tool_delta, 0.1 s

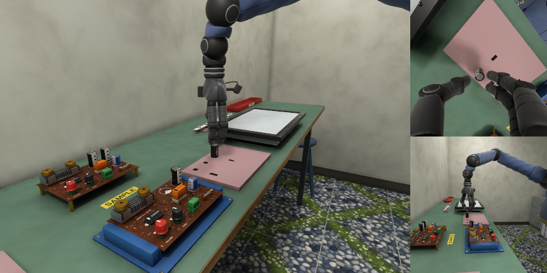R 25 229 720, 0 100 1, 17 1 -99, 32, tips 0 -28 177, 15 26 178, -15 26 178. Camera 311, 0 31 95, 100 1 0

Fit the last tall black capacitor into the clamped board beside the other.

R500500507501501501499t500500500i500499500m500500500
